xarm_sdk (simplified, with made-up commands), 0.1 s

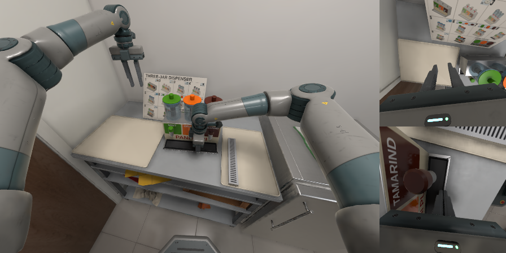R 570 -26 25, 11 -1 -99, -99 7 -11, 2. L 759 298 305, 0 0 -100, 11 -99 0, 34. Base. Head 2 42. Camera 140 4 581, 74 3 -67, 4 -100 0
right.set_servo_cartesian([569.8, -25.5, 25.3, -173.7, 0.0, -93.9])
right.set_gripper_position(10)
left.set_servo_cartesian([758.7, 298.1, 305.1, 179.8, -0.2, 6.2])
left.set_gripper_position(224)
base.move(0.0, 0.0, 0.0)
head.move(2.1, 42.1)

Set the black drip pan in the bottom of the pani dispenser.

right.set_servo_cartesian([569.8, -26.0, 25.4, -173.8, 0.0, -93.9])
right.set_gripper_position(83)
left.set_servo_cartesian([758.8, 298.2, 305.0, 179.9, -0.2, 6.2])
base.move(0.0, 0.1, 0.0)
